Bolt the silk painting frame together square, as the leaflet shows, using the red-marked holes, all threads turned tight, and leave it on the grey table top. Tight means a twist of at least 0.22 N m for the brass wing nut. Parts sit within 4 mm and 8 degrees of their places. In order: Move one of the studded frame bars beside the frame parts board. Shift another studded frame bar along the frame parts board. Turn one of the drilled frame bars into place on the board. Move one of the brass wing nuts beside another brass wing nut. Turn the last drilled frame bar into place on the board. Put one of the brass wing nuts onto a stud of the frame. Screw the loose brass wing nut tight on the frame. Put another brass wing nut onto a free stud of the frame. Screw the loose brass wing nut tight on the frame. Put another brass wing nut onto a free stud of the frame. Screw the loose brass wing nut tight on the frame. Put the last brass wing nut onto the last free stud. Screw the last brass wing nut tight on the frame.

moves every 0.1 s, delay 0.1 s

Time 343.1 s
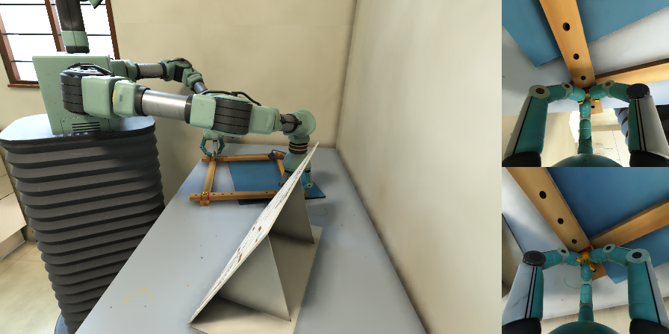C524 R539616459500600500583499555011t500486631i517506633m494506631e488539412 L460618542498600501530502404010t500515631i508495630m488493632e419529589

Rt501511493
Rt501505496i485494488m503496497
Rt500499500i499500500m501500500
R499497501t500498500i501501500m499501500
Rt500497500i502502500m497502500
R498497502t500496500i503502500m495502500
Rt500491501i506505500m488506501
R497496501t500484502i508507500m484508501
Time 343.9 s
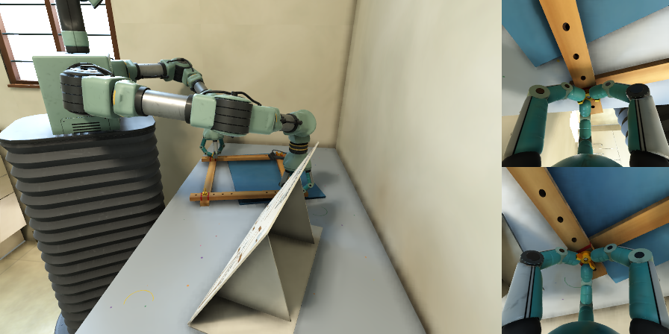C524 R539616458501600500584500554016t500483632i519507633m492507631e488539413 L460618542498600501530502404010t500515631i508495630m488492632e419529589

R497497501t500483502i505506500
Rt500487502m491504501
Rt500499499i500502500
Rt500505499
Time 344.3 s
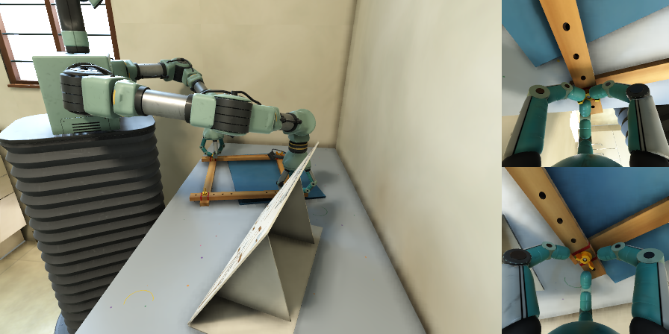C524 R539616459500600500584500554045t500465634i526513633m477514632e488539413 L460618542498600501530502404010t500515631i508495630m488493632e419529589

Rm499500500
R498499500500490500500
R498500501500471500500t500502500
R498500502500454500500t500501500
